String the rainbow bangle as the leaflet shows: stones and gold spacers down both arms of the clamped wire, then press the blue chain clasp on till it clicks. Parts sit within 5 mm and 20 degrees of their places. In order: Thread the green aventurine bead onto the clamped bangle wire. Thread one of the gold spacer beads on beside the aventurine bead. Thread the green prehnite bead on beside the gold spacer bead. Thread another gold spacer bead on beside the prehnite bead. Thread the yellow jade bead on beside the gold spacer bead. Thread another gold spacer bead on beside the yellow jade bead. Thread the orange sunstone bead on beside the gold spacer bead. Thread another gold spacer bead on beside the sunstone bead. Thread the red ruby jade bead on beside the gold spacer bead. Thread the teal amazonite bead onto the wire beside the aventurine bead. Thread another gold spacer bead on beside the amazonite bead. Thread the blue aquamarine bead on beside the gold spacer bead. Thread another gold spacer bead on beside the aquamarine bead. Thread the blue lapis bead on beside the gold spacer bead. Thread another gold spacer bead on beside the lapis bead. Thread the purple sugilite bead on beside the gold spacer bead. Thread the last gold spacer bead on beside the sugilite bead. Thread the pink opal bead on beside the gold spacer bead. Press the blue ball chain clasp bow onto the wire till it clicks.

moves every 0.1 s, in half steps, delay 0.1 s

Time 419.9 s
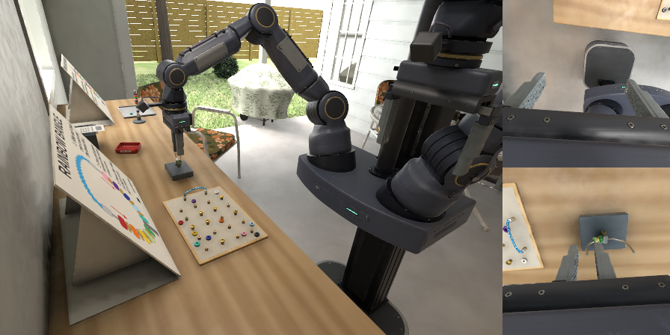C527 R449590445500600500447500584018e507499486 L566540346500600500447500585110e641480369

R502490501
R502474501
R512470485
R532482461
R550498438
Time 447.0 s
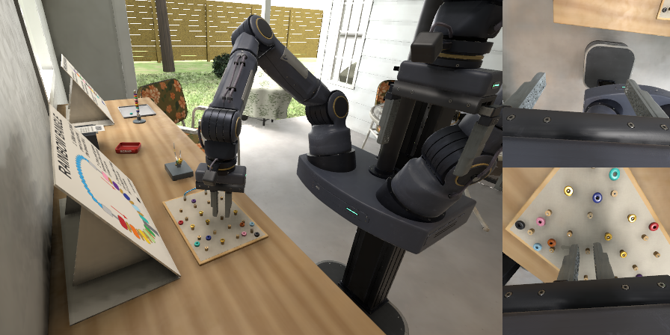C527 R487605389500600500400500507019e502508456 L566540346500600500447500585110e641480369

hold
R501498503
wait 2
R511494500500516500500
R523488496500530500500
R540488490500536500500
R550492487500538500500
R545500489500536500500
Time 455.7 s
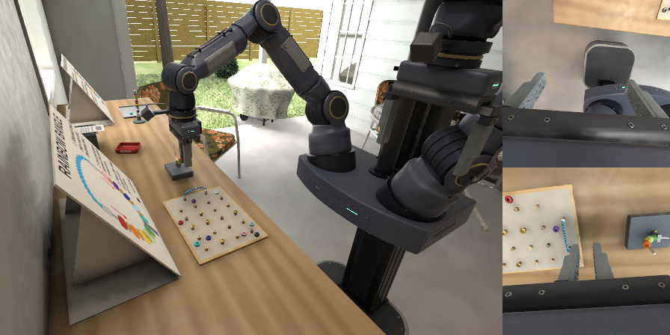C527 R462590419500600501447500585018e507499471 L566540346500600500447500585110e641480369

R546534415
R540538425
R532540439
R523538457e488524470
R513532477
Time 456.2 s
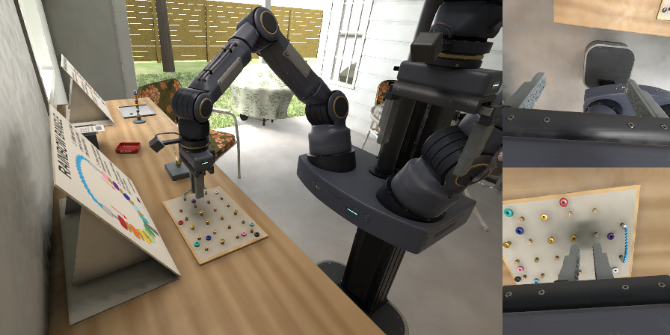C527 R472600398500600501447499585018e504505457 L566540346500600500447500585110e641480369

R505524491
R503512497
R504504501
hold
hold
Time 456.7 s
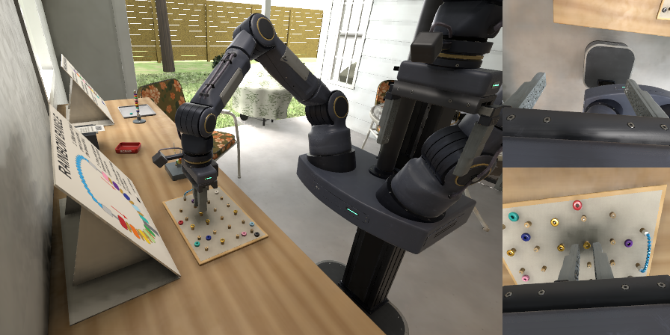C527 R473605395500600501447500585018e503506456 L566540346500600500447500585110e641480369

hold
hold
R500508500
R500516500
R501516503
R501512503
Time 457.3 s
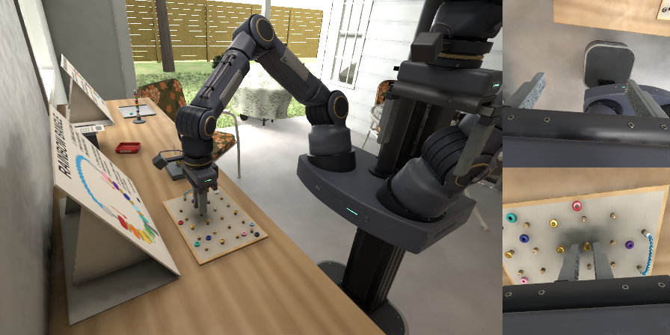C527 R473607395500600500447500585018e503508455 L566540346500600500447500585110e641480369

R501508503
R502506501
R502504501
hold
hold
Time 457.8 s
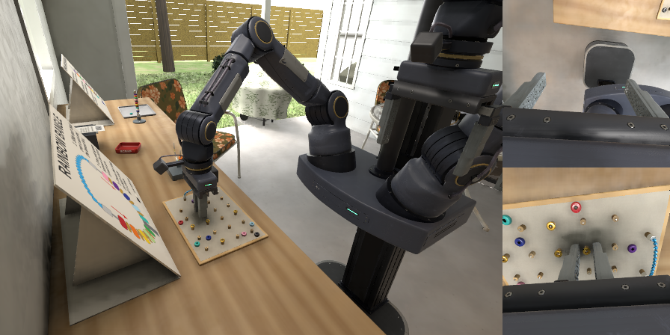C527 R473609395500600500447500585018e502508455 L566540346500600500447500585110e641480369

R501498503499500502482
hold
hold
hold
hold
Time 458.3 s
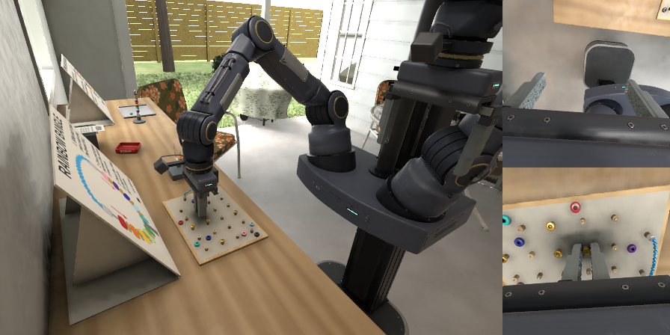C527 R473609395500600500447500585010e503508455 L566540346500600500447500585110e641480369

hold
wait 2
R502486501
R500470504
R494450517
R484438535
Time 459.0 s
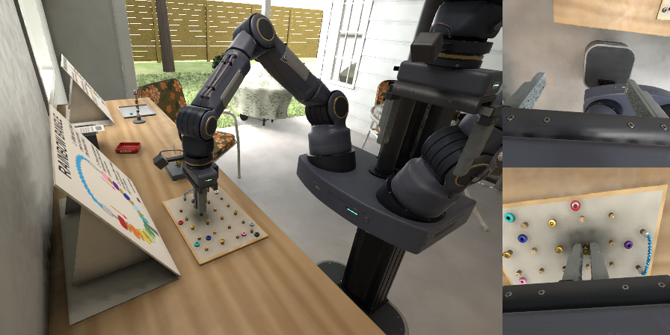C527 R473603397499600500447499585010e504505457 L566540346500600500447500585110e641480369

R472438560
R464446581
R459454589
R458462593
R456470597
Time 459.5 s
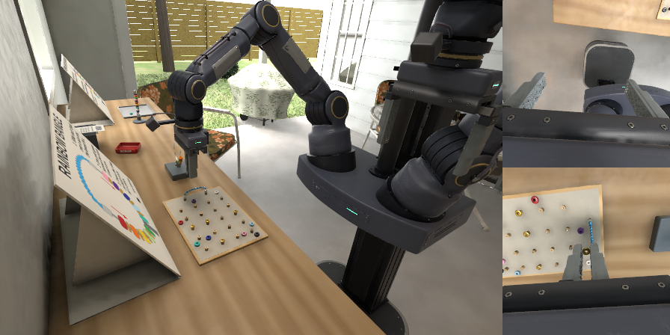C527 R464590415500600500447500585010e507499470 L566540346500600500447500585110e641480369

R456474597
R456482590
R460488585e499504542
R468494571500500500500
R478500552
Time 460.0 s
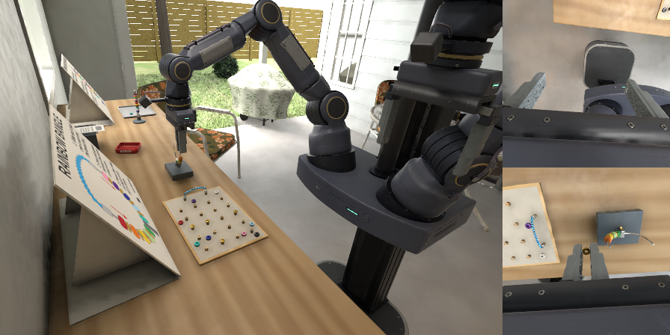C527 R452585441500600500447500585010e509497486 L566540346500600500447500585110e641480369

R485504533
R494506517
R500506506
hold
hold
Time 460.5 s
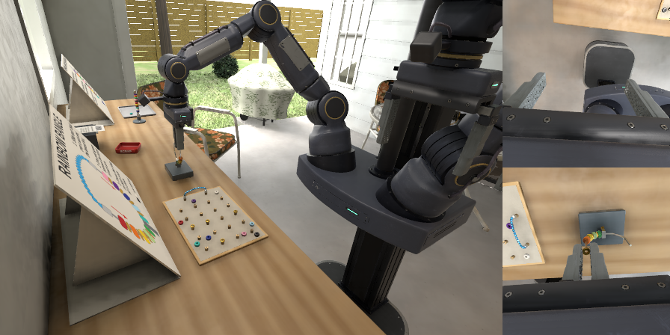C527 R449587446500600500447500585010e509497487 L566540346500600500447500585110e641480369

hold
R502500501
R502504501
R502510501
R502512501
R502512501
R502512501
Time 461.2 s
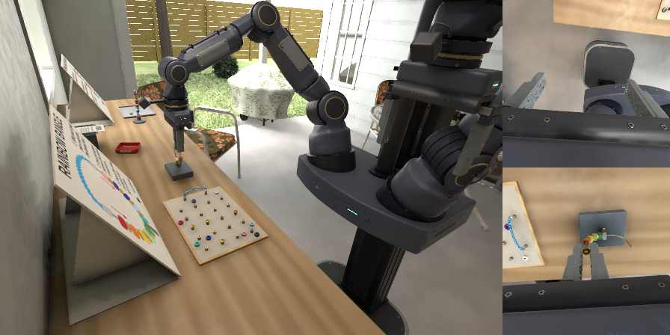C527 R449589446500600500447500585010e508498487 L566540346500600500447500585110e641480369

hold
hold
R502498501
hold
R502498501500500500510
R502498501500500500509
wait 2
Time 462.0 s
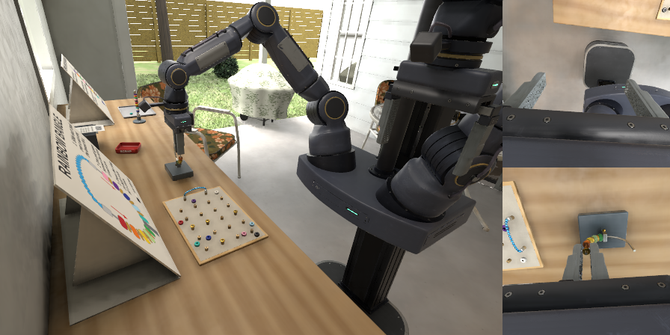C527 R449591446500600500447500585010e508499487 L566540346500600500447500585110e641480369

hold
hold
R502496501
R502482501
R504468495
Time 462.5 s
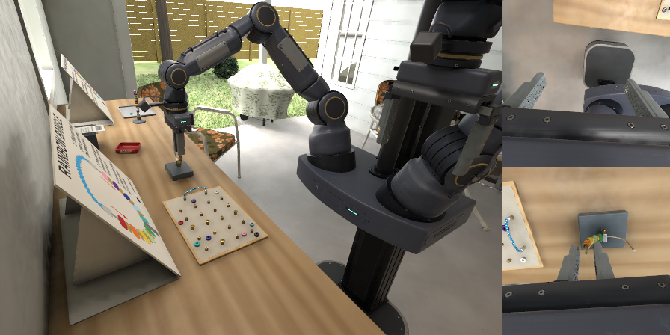C527 R449590446500600500447500585019e508499487 L566540346500600500447500585110e641480369

R510474469
R514488441
R518500419
R521506412
R523510406
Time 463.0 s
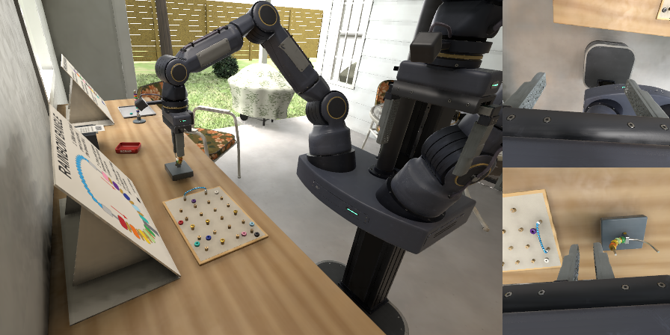C527 R453587429500600500447500585019e507499479 L566540346500600500447500585110e641480369

R523514406
R522518405
R520520409
R522524410
R521528414
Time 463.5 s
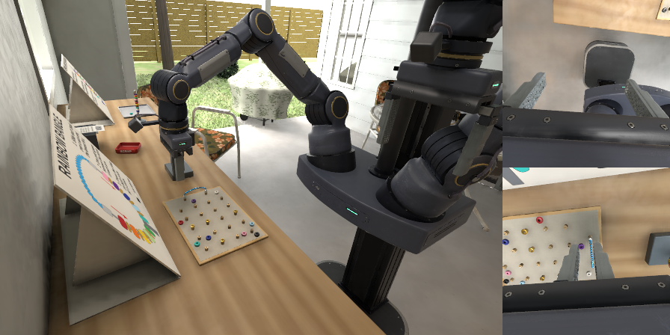C527 R458592404500600500447500585019e503505462 L566540346500600500447500585110e641480369

R520534420
R517538434
R512538451
R508534469e489530474
R504528484
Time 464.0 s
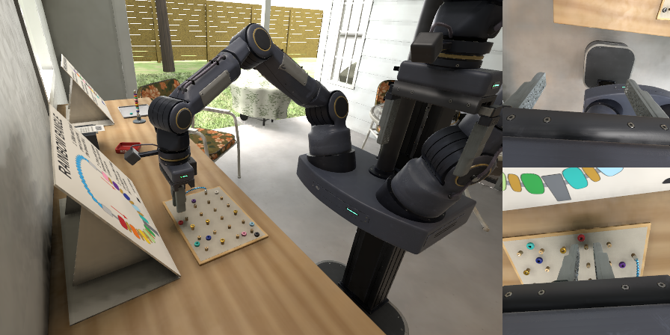C527 R462601388500600500447500585019e501512449 L566540346500600500447500585110e641480369

R501518496
R502506501
hold
hold
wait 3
R499498504
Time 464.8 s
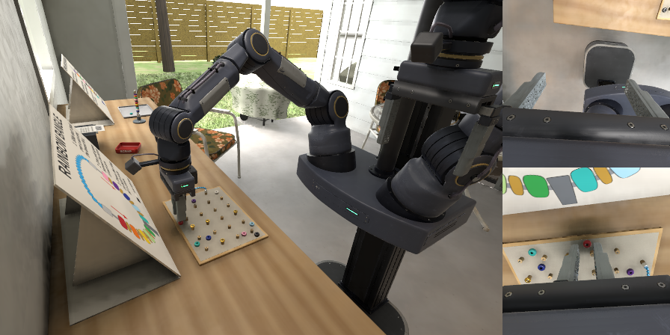C527 R462605386500600500447500585019e500515448 L566540346500600500447500585110e641480369

hold
hold
hold
R501512503
R501522503
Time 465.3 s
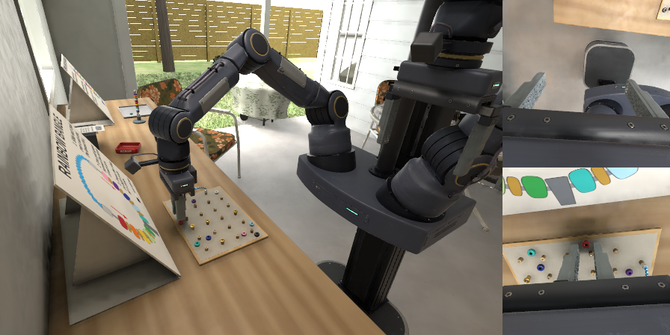C527 R462606386500600500447500585019e500516448 L566540346500600500447500585110e641480369

R501524503
R501518503
R502512501
R502508501
hold
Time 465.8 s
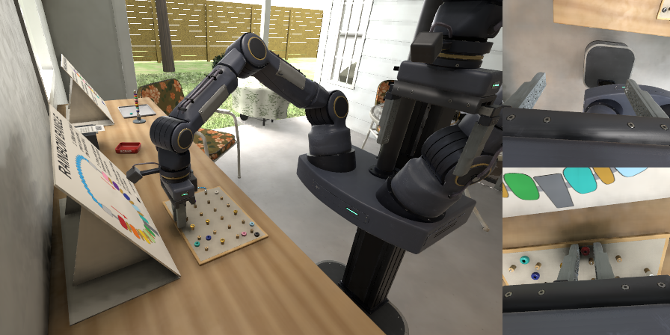C527 R462610386500600500447500585019e499518447 L566540346500600500447500585110e641480369

hold
R502498501500500500481
hold
hold
hold
hold
